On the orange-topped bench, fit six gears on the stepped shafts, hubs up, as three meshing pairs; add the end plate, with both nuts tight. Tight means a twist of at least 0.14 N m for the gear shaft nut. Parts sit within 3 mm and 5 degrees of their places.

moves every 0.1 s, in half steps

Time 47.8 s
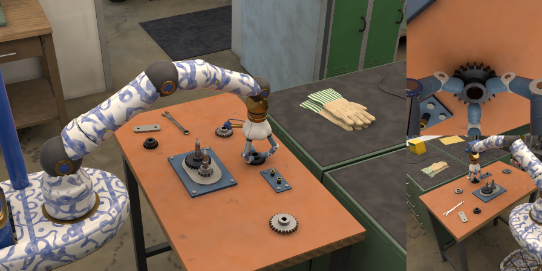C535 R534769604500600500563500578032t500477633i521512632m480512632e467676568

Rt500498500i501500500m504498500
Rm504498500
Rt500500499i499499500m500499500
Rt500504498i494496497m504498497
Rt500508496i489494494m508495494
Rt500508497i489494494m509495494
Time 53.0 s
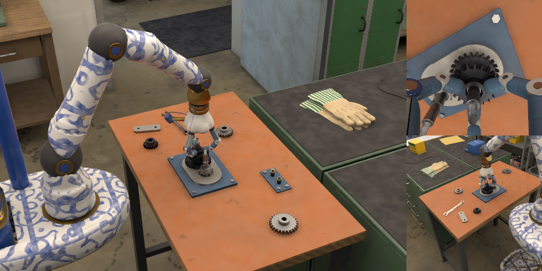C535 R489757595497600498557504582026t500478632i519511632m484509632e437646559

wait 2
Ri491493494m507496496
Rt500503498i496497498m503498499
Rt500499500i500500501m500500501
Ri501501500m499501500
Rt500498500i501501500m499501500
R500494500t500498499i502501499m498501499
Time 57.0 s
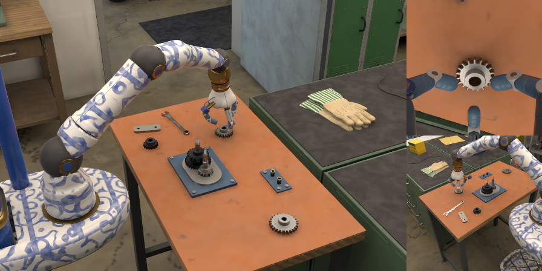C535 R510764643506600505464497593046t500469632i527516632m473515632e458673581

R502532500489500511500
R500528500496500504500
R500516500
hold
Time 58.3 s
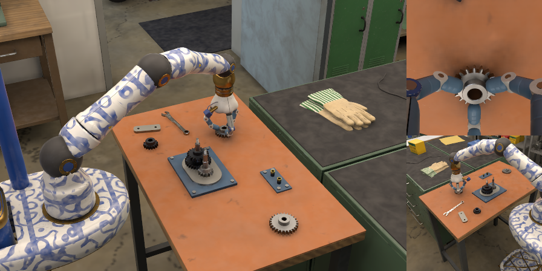C535 R510770643500600500465500594032t500476632i521512632m479512632e460679584

Rt500503500i500499500m504498500
Ri501500500
Rt500499500i498499499m501500500
Rt500501498i493496496m504497497
Rt500504497i489494494m507495495
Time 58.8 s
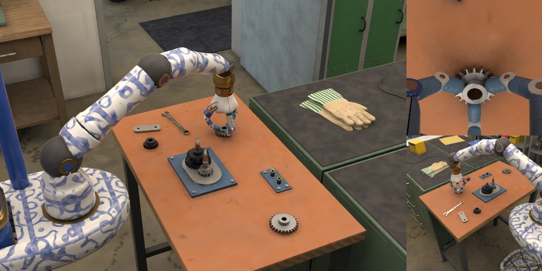C535 R510770643500600500465500594029t500477632i520511632m482511632e460679584

Ri491495495
Rm507497496
Ri493496497
Rt500505498i493496496
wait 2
R500496500i492495496m508497496
R500480500t500505497
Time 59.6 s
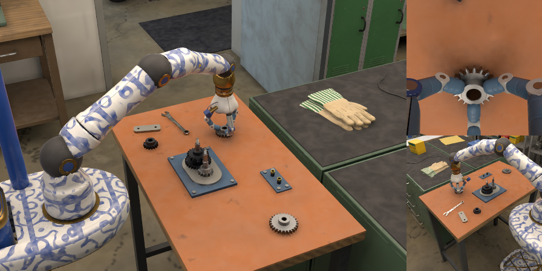C535 R510770643500600500465500594027t500478632i519511632m482510631e460679584

R500458500i492495495m508496495
R498430498t500506497i491494494m509496495
R498408498500498500500i490494494m509495495
R497396492t500507496i490493493m510495494
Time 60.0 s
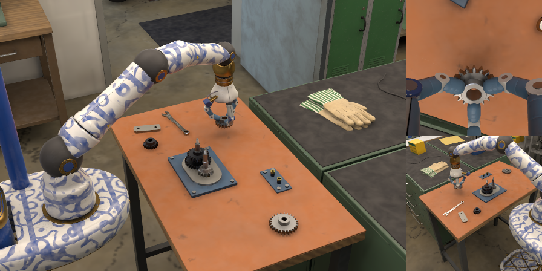C535 R510757643500600500464500593027t500478632i519510632m482510631e458674583

R494398479
R487418450500498500500
R481442424
R477468405500498502500
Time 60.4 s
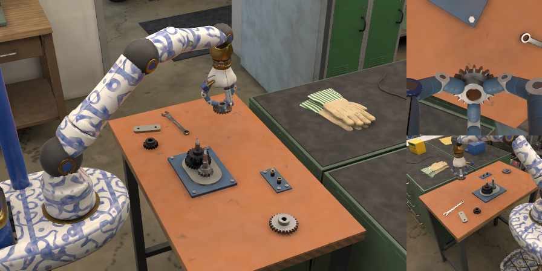C535 R508740633501600501463500593026t500478632i519510632m482510631e453662574

R474488399498498502500
R472498395
R472498395498498502500
R474498395
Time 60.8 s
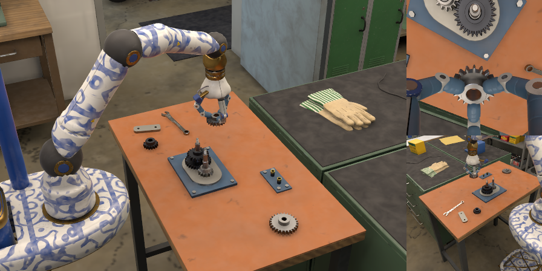C535 R502738612501600501462500592026t500478632i519510632m482510631e444650560

R474498395
R474498397498498500500
R474498399
R478498413
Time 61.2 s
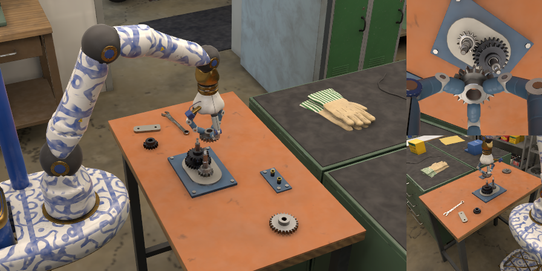C535 R497738590501600500461500592026t500478632i519510632m482510631e433643550

R483498432
R490500461
R497500486500498502500
R500498500
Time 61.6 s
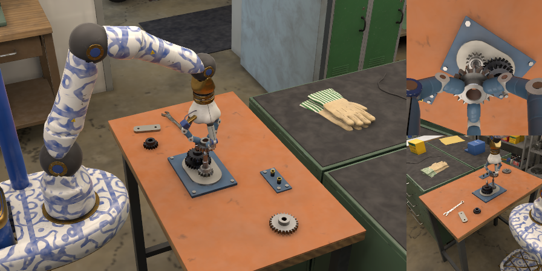C535 R494738581501600501460500592026t500478632i519510632m482510631e428641547

hold
hold
hold
R498512502498498500500
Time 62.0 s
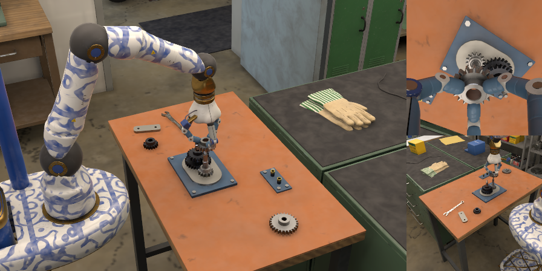C535 R494738581500600500460500592026t500478632i519510632m482510631e428641547

R497526506496494502500
R497538506
R500542502
R498540500
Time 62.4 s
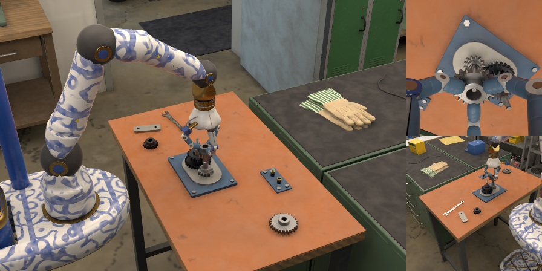C535 R494746582499600498457501591026t500478632i519510632m482510631e433642548

R500534500
R500520500
hold
hold
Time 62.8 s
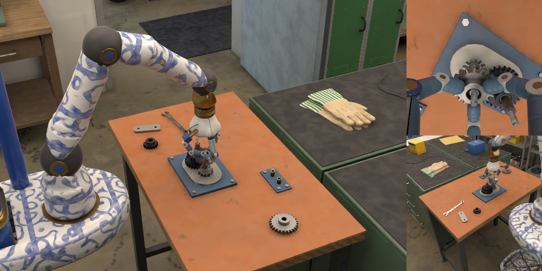C535 R494751582499600499458501591026t500478632i519510632m482510631e435644549

hold
hold
R498502500
R498506500500500498500
R500510500
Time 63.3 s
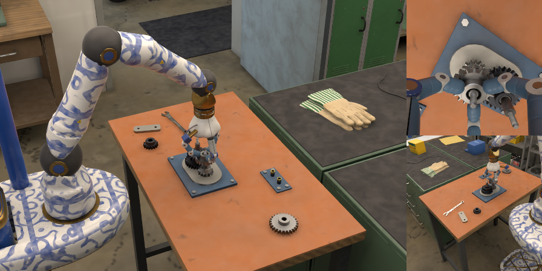C535 R494752582500600499458501591026t500478632i519510632m482510631e435644549

R500510500
R500510500
R500510500
R500510500
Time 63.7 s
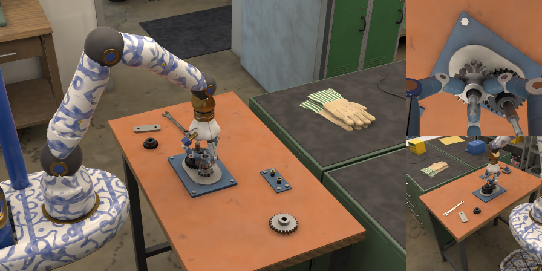C535 R494754582500600499458501591026t500478632i519510632m482510631e436644549

R500510498
R500508498
R500508500
R500510500
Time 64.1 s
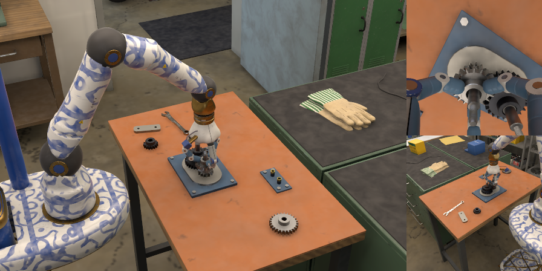C535 R494757582500600499458501591026t500478632i519510632m482510631e438645549

R500510500
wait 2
Rt500506497i493495496m507496496
Rt500502499i497498499m503499499
Rt500499500i501500500m499500500
Ri501501500m499501500
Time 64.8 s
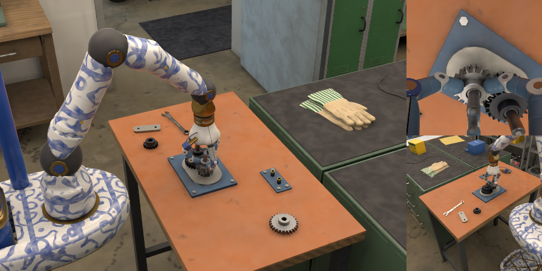C535 R494758582500600499458501591029t500476632i520511632m481510632e438645549

R500498500t500498500i501501500m499501500
R500494500t500498500i502501500m498501500
R500470500t500494500i505503500m495503500
R500440498t500494500i506504500m493504500
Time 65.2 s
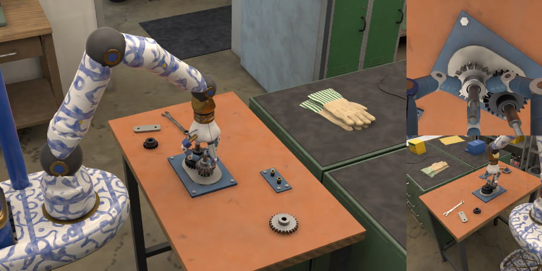C535 R494754582500600499458501591037t500472632i523513632m478512632e437644549

R500416496500500498500
R507412491501500494500t500498501m497503501
R532440465499498490500
R554476437497498486500
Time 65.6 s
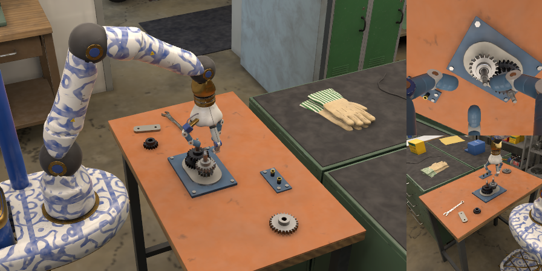C535 R498739577506600499457504590045t500469633i527515632m474515633e428641547

R568498424498498484500m499500500
R570500420498498482500
R570500420498498482500
R570500420498498482500
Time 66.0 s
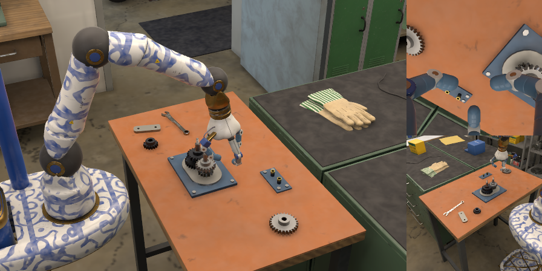C535 R513739560518598498457510590046t500469633i527515632m473515632e431641543

R570500422498498482500
R568502422498500482500
R568508422498500480500
R568514422498498480500
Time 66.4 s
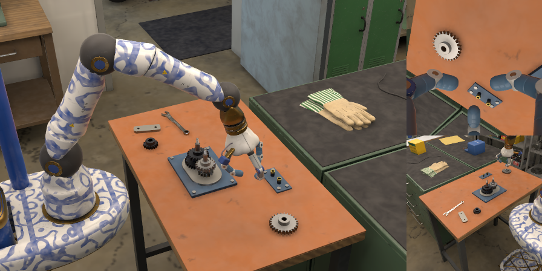C535 R528740544530595497458517589046t500469633i527515632m473515632e436644538

R563530426498498480500
R559548433498498480500
R547556448498498480500
R534554463498498484500
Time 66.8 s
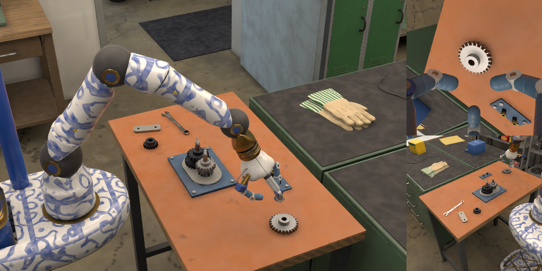C535 R539748532541591497458522588046t500469633i527515632m473515632e443648533

R516536479499500490500
hold
hold
hold
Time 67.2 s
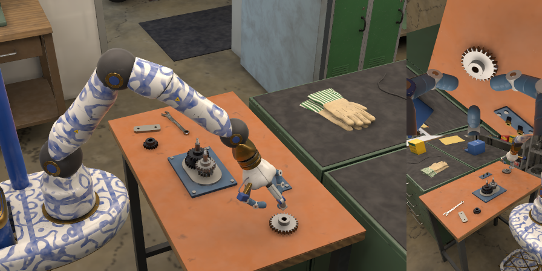C535 R541753530545589496459524588046t500469633i527515632m473515632e446650532

R510510501501500510500
R520518500502500520500
R530526499503500530500
R530530499503500534500
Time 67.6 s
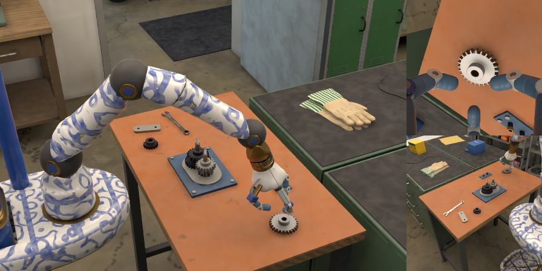C535 R545757530530596498456516588046t500469633i527515632m473515632e453656530

R526536499502500536500
R522538500502500536500
R514536499503500532500
R506532499503500526500
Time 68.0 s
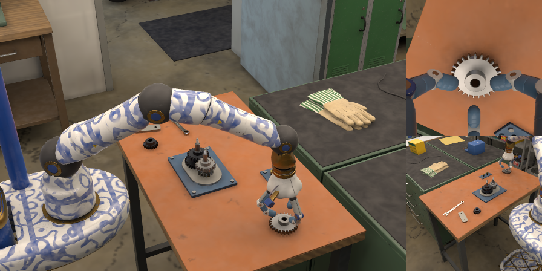C535 R548765530505600500453502588046t500469633i527515632m473515632e467672529

R500530500500500516500
R500528500
R500518500
hold
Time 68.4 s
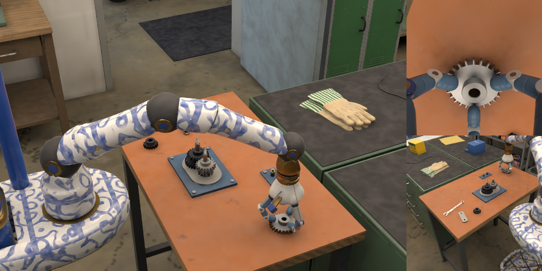C535 R548769530500600500453500588046t500469633i527515632m473515632e471678529

hold
hold
R498502500t500504500i496498500m504498500
R498502498
Ri496498500m504498500
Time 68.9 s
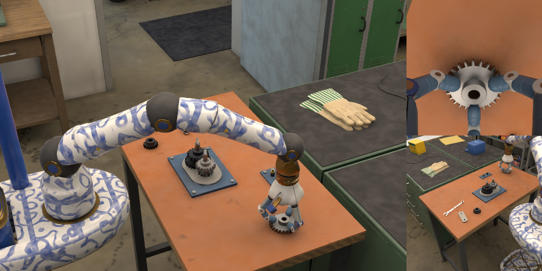C535 R548770529500600500453500588039t500472633i524514632m476514632e471678529

Rt500505500i496498500m504498500
R500500500t500505500i496498500m504498500
Ri496498500m504498500
Rt500503500i496498500m504498500
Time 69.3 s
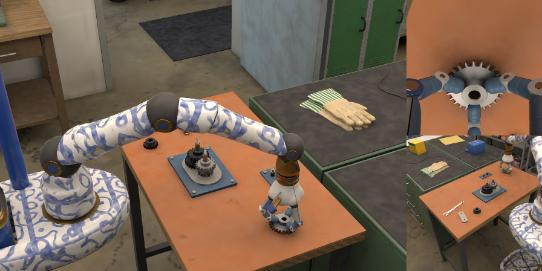C535 R548770529500600500453500588030t500477633i520512633m480511632e471678529

Rt500503500i500499500m504498500
Rt500498500i501500500m504498500
Rt500503497i494496496m505497496
Rt500507495i488493493m510494493
Rt500508495i487493493m510494493
hold
Ri489494494
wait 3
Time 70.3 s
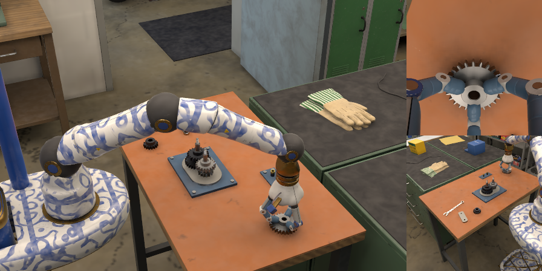C535 R548770529500600500453500588026t500478632i518511632m483510632e471678529

R500496500
R500480500
R500456500
R500426500502502500500t500508496i488493492m512494492
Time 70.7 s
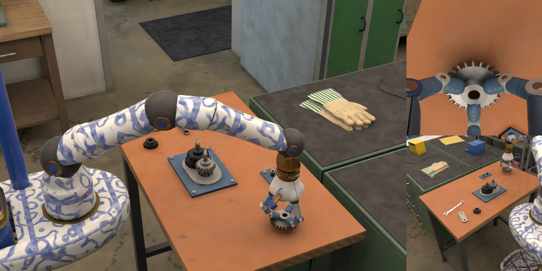C535 R548764529500600500454500589026t500478632i518511632m483510632e471677529

R498404502t500509495i486492490m513493491
R493394505500502500500t500510494i485491489m515492490
R483396514500502500500
R462414535500504500500m514492490
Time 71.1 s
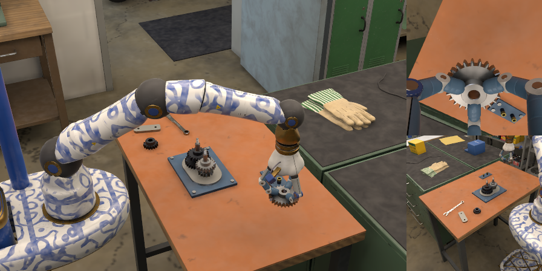C535 R546744531501600500455500589025t500478632i519510632m483510632e466669530

R444440555
R431466568500502500500
R425486573500502502500
R422494575
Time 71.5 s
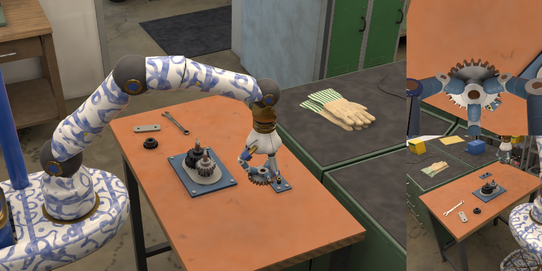C535 R531738545501600500457501590025t500478632i519510632m483510632e454656535

R422496577502502502500
R422496577
R422498575500504502500
R422498577
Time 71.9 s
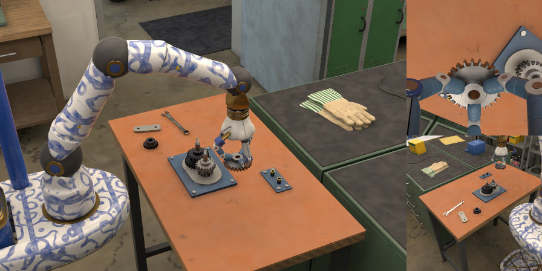C535 R515738561501600500459501591025t500478632i519510632m483510632e442647541

R422496577
R424496575502502500500
R427496571
R436496562
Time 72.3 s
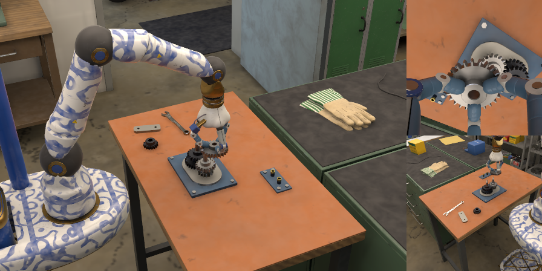C535 R499738577501600500460500592025t500478632i519510632m483510632e432642546

R449496549500502502500
R473496528
hold
hold
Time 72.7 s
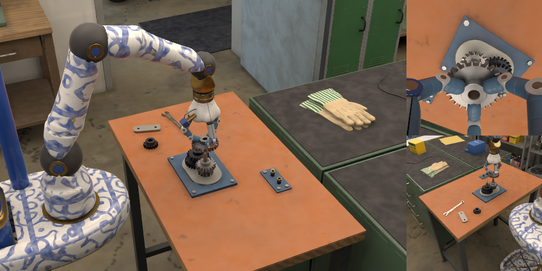C535 R494738582500600500461500592025t500478632i519510632m483510632e428641548

hold
R500510500500502502500
R500524500498504504500
R500532500
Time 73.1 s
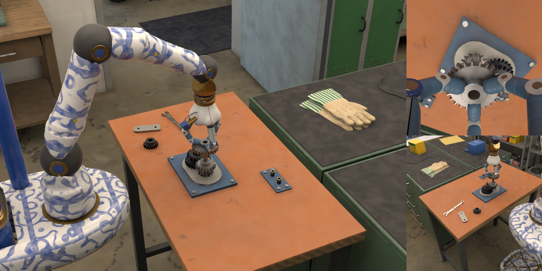C535 R494742582499600499463500593025t500478632i519510632m483510632e430641548

R500528502
R498516500
hold
hold
hold
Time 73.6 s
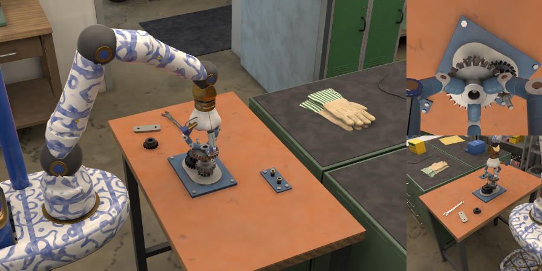C535 R494745582499600499463500593025t500478632i519510632m483510632e432642548

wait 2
R500500500
R500506500
R500508500
R500508500
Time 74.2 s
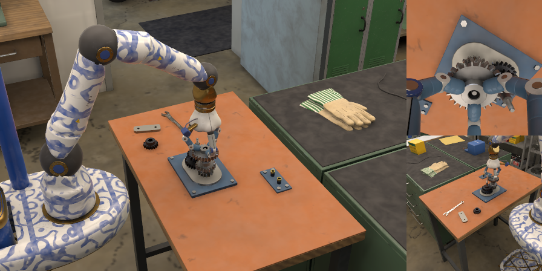C535 R494747582498600499463500593025t500478632i519510632m483510632e433643548

R500508500t500510495i484492489m513491490
R500510500
R500510500
R500508500
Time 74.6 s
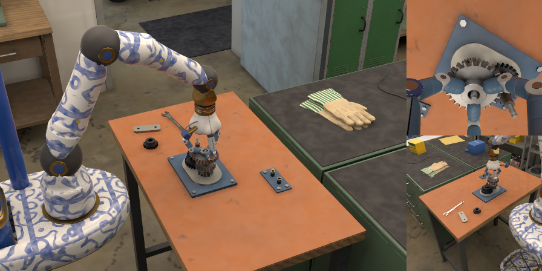C535 R494749582498600499462500593025t500478632i518510632m483509632e434643549

R502508500
R502508500
R502508500
R500508500
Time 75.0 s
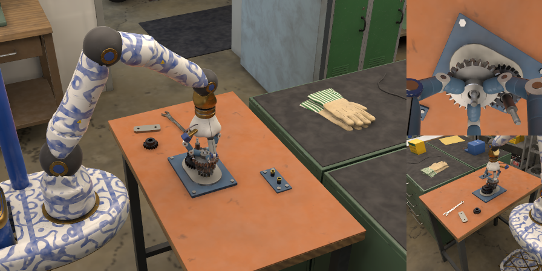C535 R494751582498600499463500593025t500478632i519510632m483509632e436644549

hold
R502500500
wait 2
R502500500t500505497i491496495m507495495
Rt500499500i499500500m501500500
Ri501500500m499500500
R500498500t500498500i501501500m498501500
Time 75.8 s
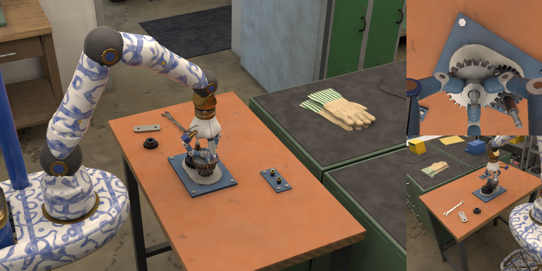C535 R494752582499600499463501593029t500477632i520511633m482510632e436644549

Rt500498500i501501500
R500494498t500497500i502501500m498501500
R500470498t500493500i507505499m492505500
R498446502502502500500t500494500
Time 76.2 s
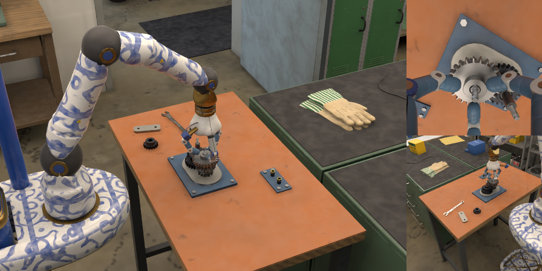C535 R494748582499600499463500593039t500471632i524513632m477513632e435643549

R481440514504518498500i504503500
R461450528509534495500
R439470546513544495500
R426488557515546495500
